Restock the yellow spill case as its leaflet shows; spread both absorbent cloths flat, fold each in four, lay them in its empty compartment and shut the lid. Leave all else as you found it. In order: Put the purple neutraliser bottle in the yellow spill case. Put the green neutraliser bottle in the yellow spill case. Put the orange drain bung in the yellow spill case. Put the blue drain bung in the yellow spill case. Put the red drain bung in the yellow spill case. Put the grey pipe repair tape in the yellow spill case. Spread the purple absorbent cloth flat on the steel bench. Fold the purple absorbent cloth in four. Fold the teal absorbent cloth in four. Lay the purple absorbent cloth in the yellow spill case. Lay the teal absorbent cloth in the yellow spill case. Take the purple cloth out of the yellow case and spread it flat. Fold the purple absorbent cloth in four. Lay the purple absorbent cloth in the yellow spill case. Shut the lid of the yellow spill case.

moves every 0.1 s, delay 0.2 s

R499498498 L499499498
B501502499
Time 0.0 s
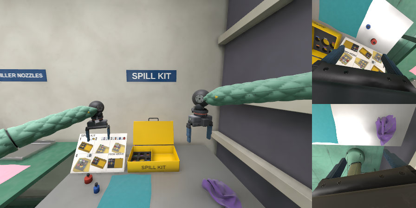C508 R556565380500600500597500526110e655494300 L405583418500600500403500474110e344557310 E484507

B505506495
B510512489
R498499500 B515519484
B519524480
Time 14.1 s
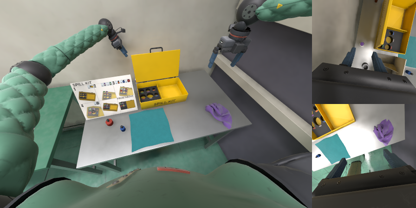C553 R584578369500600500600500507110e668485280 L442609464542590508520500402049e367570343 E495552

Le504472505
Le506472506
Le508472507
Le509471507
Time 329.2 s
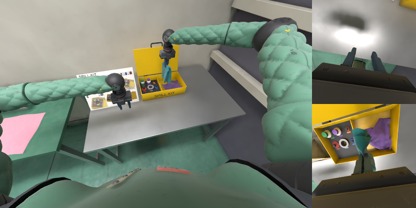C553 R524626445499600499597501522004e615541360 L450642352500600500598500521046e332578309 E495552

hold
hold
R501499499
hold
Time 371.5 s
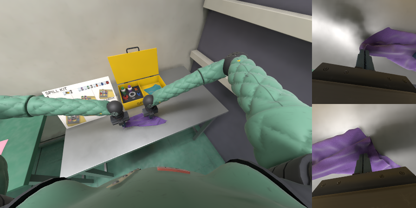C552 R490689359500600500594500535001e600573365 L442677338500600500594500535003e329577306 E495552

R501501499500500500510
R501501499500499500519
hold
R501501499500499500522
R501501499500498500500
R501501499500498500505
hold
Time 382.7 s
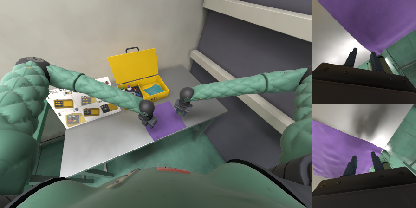C552 R545669356500600499578500438042e658566328 L486669334500600500579500438044e371565347 E495552

R492499521500528500500e488506511 L489499520500528500500
R492499522500527500500 L490498520501527500500
R491498522501521500500 L489498520501521500500
R492498520501514500500 L490499519500514500505e497490499
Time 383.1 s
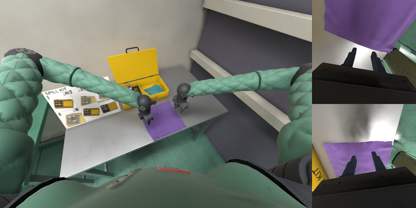C552 R542669367500600500544500410046e654568331 L482669343500600500544500410044e370557347 E495552

R494498511500507500500 L493499512500507500500e500494500
hold
R499498499 L499498499500500500497
hold
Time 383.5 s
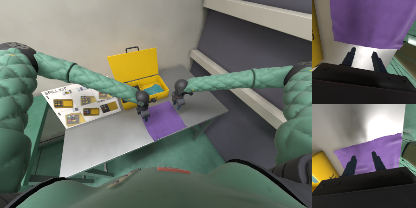C553 R540668371500600500535500406046e652568333 L480668348500600500536500407049e369554346 E495552

hold
hold
hold
hold
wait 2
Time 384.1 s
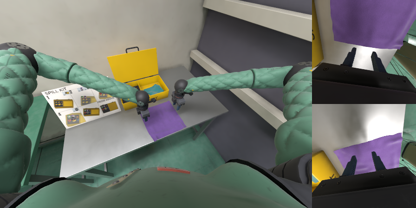C553 R540668371500600500536500407046e652568333 L480668348500600500536500407046e369554346 E495552

R498498498
hold
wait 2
R500514499500498500500 L502514496500499500500
R500530498500497500500 L504529494500497500500
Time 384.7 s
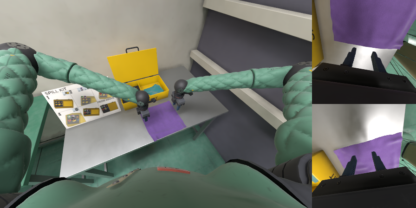C553 R540668371500600500536500407046e652568334 L480668348500600500536500407046e369554346 E495552

R501537497500497500500 L505537493500496500500e513531505
R501533498501497500500 L505534494501497500500e513526505
R500525498 L503526495501498500500
R499517497500499500500 L502518496
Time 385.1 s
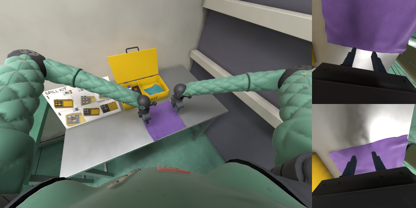C553 R540681371500600500539500408046e650575334 L482681346500600500540500408046e373564348 E495552

R499512498 L500513497
R499511499500500499495e493506505 L499511498500500500495
R499507499e494503505 L499507499
R499501500501501500489e495501504 L499502500500501500488
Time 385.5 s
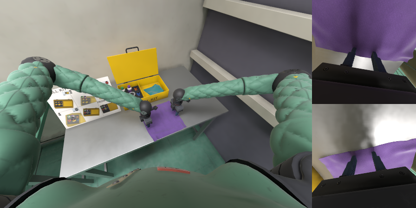C552 R540689370500600500541500409045e648579335 L482689345500600500541500409046e375570348 E495552

R500501499500502500500
R500501499500502500490 L499501499500502500490
hold
R500501498500501500490 L499501499500502499490
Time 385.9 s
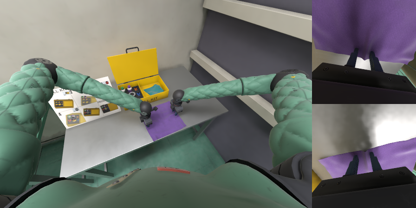C552 R540690371500600500539500408025e648578336 L483689346500600500540500408025e375570349 E495552

R500501498500502500500
R500501498500502500493 L499501499500501500493
R499501498500502500493 L499501499500502500493
hold
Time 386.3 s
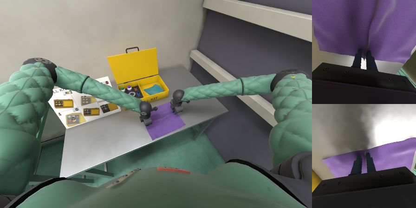C552 R540689371500600500537500407006e648578336 L483689345500600500537500407006e375569349 E495552

hold
R500500499
L499500499
R499500499500500500495
R499500498
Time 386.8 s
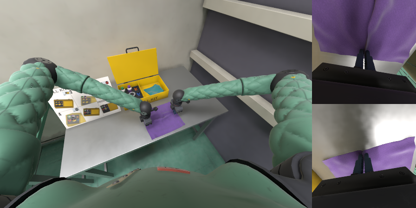C552 R540689371500600500536500407005e648579336 L483689345500600500536500407006e375569349 E495552

hold
hold
hold
hold
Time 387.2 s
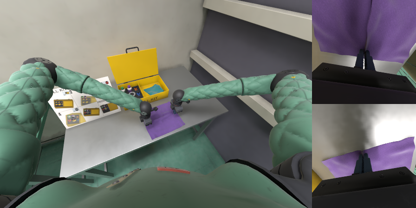C552 R540689371500600501536500407002e648579335 L483689345500600500536500407006e375569348 E495552

R499485499 L498485500
R499468500 L498469501e495479500
R498453502500499500500 L498454502501499500495e494468500
R497448503 L498448503e491465498
R496446507e499486502 L496446508500499500500e489465495
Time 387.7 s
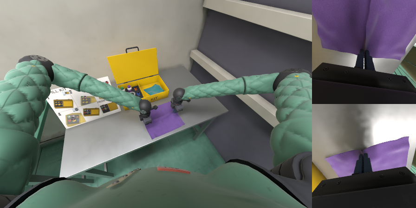C553 R540678371500600501536501407002e650573334 L482678346500600500536500407005e373561348 E495552

R494448511e497478506 L493448514e489466494
R492450516e493475510 L491450519e488468492
R490450521e490476512 L489451525500501500500e488469491
R489458525e487484513 L486459529e488476490
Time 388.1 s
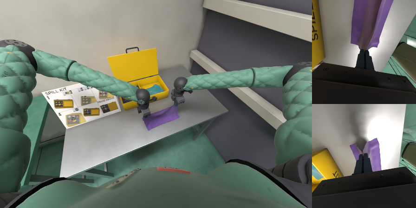C552 R538659375500600501537501407002e651563335 L480659351500600500537500407002e367546345 E495552

R488466528500501500500e484488514 L486466531500501500500e490481491
R491496518501501500500e487501511 L490496520501501501500e499498499
R497525504503501501500e493514505 L497525506504500502500
R506540485506500502500 L506540486506500503500
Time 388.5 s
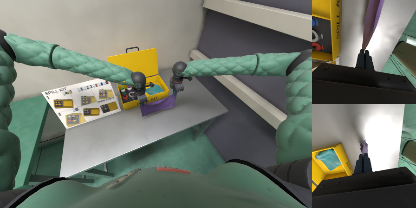C552 R534645386500600501536501407002e648558339 L476645364500600501536500407002e363538342 E495552

R512540471508500503500 L511540472508500503500
R515534464508500504500 L514535463508500503500
R515534460508500504500 L515534460508500503500
R514533460509500503500 L515533461509500503500
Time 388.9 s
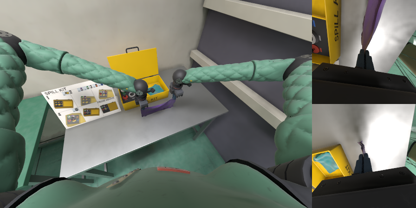C553 R538662377496599510535511407002e653566332 L479662354496599510536511407002e370548346 E495552

R514532462509500503500e517520477 L514532462510500504500e533533517
R513530464509500504500e518518475 L513531463510500504500e537533517
R513527466510500504500e517519474 L513527466509500504500
R510522471509500503500e514517478 L510522471508500503500
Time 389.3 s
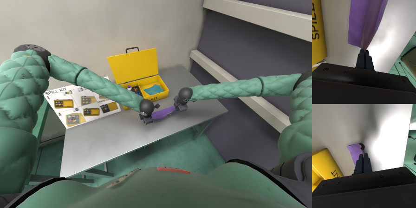C552 R544676361491597523535525409002e662575321 L485676339491597524535525410002e384562353 E495552

R508517476507500503500e509513483 L508517476507500502500
R506514479506500503500e509511484 L506515479506500502500
R506512482505500502500 L506512483506500502500
R504507489503500501500 L503507489
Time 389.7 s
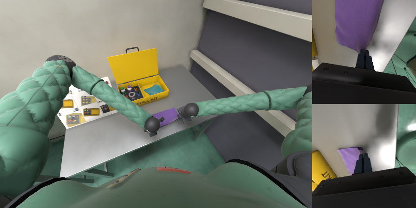C552 R547683352487594533533535412002e667581312 L488683329488594533534535413002e395574356 E495552

L501502495501500501500
hold
hold
hold
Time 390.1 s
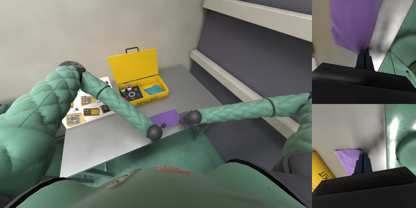C552 R548686348486592536533539414002e668582310 L490686326486592536533539414002e399578357 E495552

hold
L499499499
hold
hold
R499499499500500500518 L498499499500500500518
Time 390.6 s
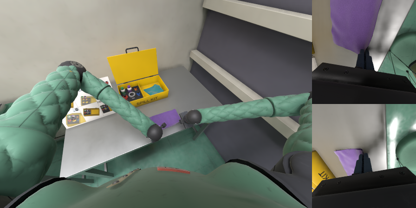C552 R548686348486592536533539414002e668582310 L490686326486592536533539414002e399578357 E495552

hold
L499499499
hold
R501492493 L502493493
R505481483501499499500 L506482483
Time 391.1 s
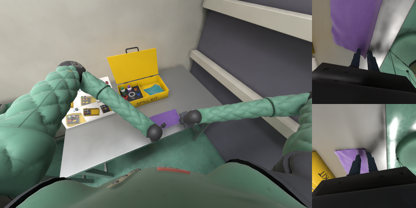C552 R548686348486592536533539414020e668582310 L489686326486592536533539414020e399578357 E495552

R505472478500493497504 L508472482499493497504
R501467480500483493500 L509467489497483492500
R494469488499476489504e497479512 L506470501496476488508e471501490
R488477494499474488500e489481523 L503477511495473488500e468502488
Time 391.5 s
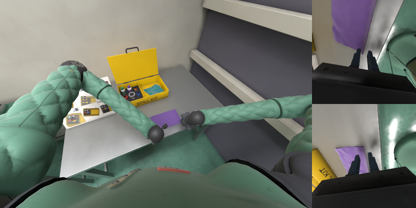C552 R550678342486593535540538417024e672577306 L492678321486593534540537416024e396578356 E495552

R484483498499473489504e484484528 L504484519494472489504e470505487
R482489498498473489500 L506489523494472490500
R480492496498472490504 L507492525494472490504
R479494495498472490500 L508494527494471491500
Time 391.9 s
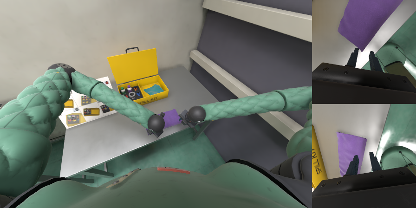C552 R546669340489595529574528438032e667570316 L495669326491597522575521437032e385580352 E495552

R478495494498472491504e471487536 L507496528493472493504e488511491
R476497495498472492500 L508497530493472493500e492510493
R475498496497472492504 L508498532493471494504
R474499496497471492500 L508499532492471495500
